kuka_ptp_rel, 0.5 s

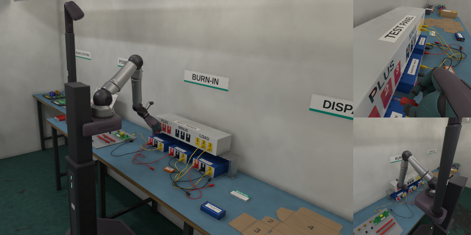R joints -12 54 10 112 88 -53 25, 526 16 174, 52 -2 -85, -3 -100 0, 0, tips 15 37 124, 16 59 125, 7 45 62, -10 43 56, -22 42 51. Torso joints 856. Base. Camera -727 -1516 887, 65 70 -29, 74 -67 5

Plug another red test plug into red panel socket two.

PTP_REL {A1 0.78, A2 -0.13, A3 0.21, A4 -1.41, A5 0.78, A6 0.72, A7 -2.06}
GRIP(0.0)
